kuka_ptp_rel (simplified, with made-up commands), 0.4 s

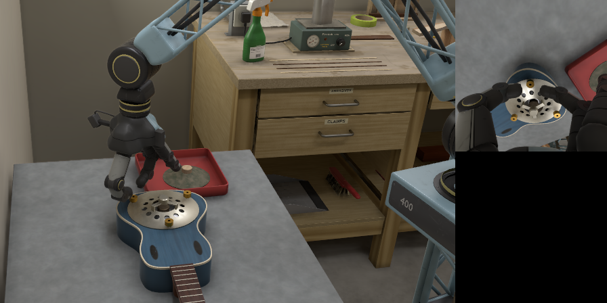R joints 18 35 -18 100 15 46 99, 644 -345 87, 1 0 -100, -78 -62 -1, 31, tips 0 -28 158, 30 124 157, 0 26 160, -30 122 160. Torso joints 507. Camera 1017 730 780, -42 -78 -46, -89 45 7

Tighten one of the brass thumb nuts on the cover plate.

PTP_REL {A1 -0.26, A2 -0.84, A3 -0.34, A4 -0.31, A5 -0.31, A6 1.15, A7 0.25}
GRIP(35.0)
SET_thumb({thumb_x 0.0, thumb_y -1.3, thumb_z 0.0})
SET_middle({middle_x 0.0, middle_y 1.7, middle_z 0.1})
